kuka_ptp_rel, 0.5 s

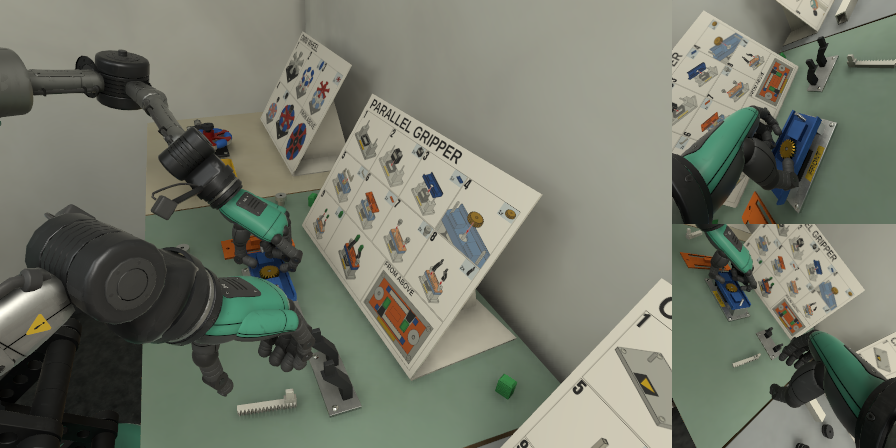R joints -35 86 50 131 87 -61 9, 421 -271 980, -1 0 -100, 86 51 0, 40, tips 15 19 124, 21 74 126, 4 74 125, -12 75 122, -28 77 109. L joints 87 38 -92 115 44 -60 52, 490 -6 878, 10 2 -99, -81 58 -7, 25, tips 16 -19 107, 16 -74 108, 6 -43 72, -10 -40 64, -21 -40 58. Torso joints 228. Base. Camera 406 -577 1342, 27 79 -55, 95 -31 2

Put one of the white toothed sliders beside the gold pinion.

R: GRIP(40.6)
L: PTP_REL {A1 0.29, A2 0.12, A3 0.29, A4 0.05, A5 0.57, A6 -0.18, A7 -0.33}
L: GRIP(24.4)
L: SET_thumb({thumb_x 0.6, thumb_y -0.9, thumb_z 0.5})
L: SET_middle({middle_x 0.0, middle_y 0.0, middle_z 1.1})
L: SET_ring({ring_x 0.1, ring_y 0.0, ring_z 1.3})
L: SET_little({little_x -0.3, little_y -0.1, little_z 1.0})
